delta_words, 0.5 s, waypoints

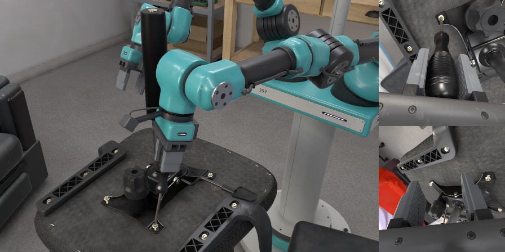R -166 477 973, -33 88 -35, 73 47 49, 49. L -46 484 640, -18 97 -14, -34 7 94, 34. Camera 1450, 0 53 85, 100 0 0

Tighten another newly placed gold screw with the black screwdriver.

R right 0 L right 1 up 1 tipnear 9 cw 48 tipright 7 close 33
